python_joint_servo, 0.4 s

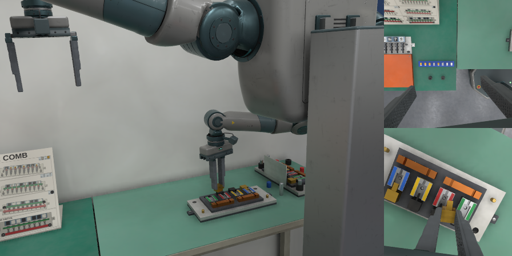R joints 39 16 -71 101 -137 99 65, 460 -14 86, -2 0 -100, -15 99 0, 25. L joints 9 108 1 117 110 -91 26, 401 529 534, 0 0 -100, 0 -100 0, 128. Torso joints 927. Base. Camera -500 593 608, 86 -45 -25, -48 -88 -5
right.servo_j([0.679, 0.285, -1.241, 1.769, -2.387, 1.723, 1.127])
right.gripper.move(0.025)
left.servo_j([0.161, 1.883, 0.018, 2.045, 1.928, -1.589, 0.456])
left.gripper.move(0.128)
torso.move(0.927)
base.move(0.000, 0.000, 0.000)

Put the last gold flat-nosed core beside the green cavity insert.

right.servo_j([0.680, 0.197, -1.238, 1.592, -2.432, 1.647, 1.351])
right.gripper.move(0.000)
left.servo_j([0.163, 1.882, 0.016, 2.050, 1.928, -1.588, 0.459])
torso.move(0.928)
